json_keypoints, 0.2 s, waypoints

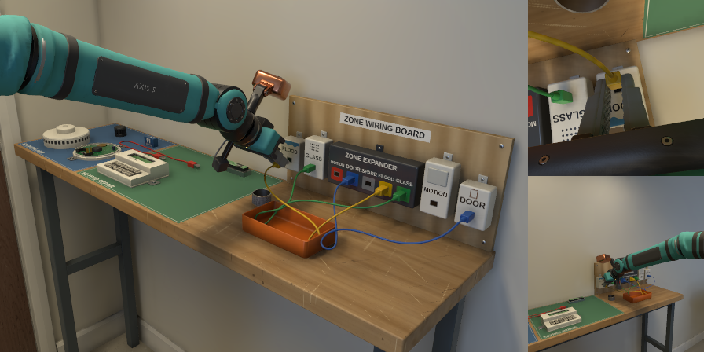R 803 -225 84, 73 -23 -65, 30 95 0, 13. Camera -162 -640 447, 85 39 -36, 43 -91 1
{"arm": {"points": [715.9, -197.4, 162.1, 797.9, -240.7, 84.1, 807.9, -208.9, 84.2]}}

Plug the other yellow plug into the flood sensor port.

{"arm": {"points": [721.4, -198.7, 164.1, 805.1, -236.4, 86.1, 811.3, -217.2, 86.2]}}
